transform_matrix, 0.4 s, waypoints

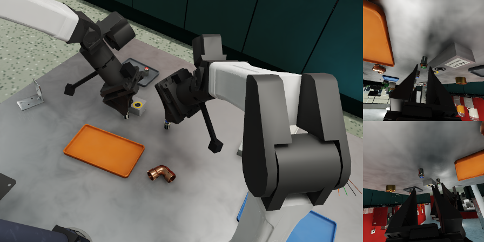R 379 -45 71, 26 62 -74, -94 35 -3, 38. L 373 93 34, 13 -56 -82, 98 21 1, 27. Camera -124 -208 624, 65 19 -73, 38 -92 11
right matrix: -0.241 -0.936 0.257 0.379 -0.704 0.351 0.618 -0.045 -0.668 -0.032 -0.743 0.071; gripper: 0.038
left matrix: -0.166 0.978 0.127 0.373 0.802 0.209 -0.559 0.093 -0.573 0.009 -0.819 0.034; gripper: 0.027

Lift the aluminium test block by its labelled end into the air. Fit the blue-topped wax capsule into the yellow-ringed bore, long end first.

right matrix: -0.255 -0.933 0.253 0.385 -0.696 0.359 0.622 -0.034 -0.671 -0.017 -0.741 0.056
left matrix: -0.090 0.994 0.063 0.389 0.810 0.110 -0.576 0.113 -0.579 0.000 -0.815 0.055; gripper: 0.073
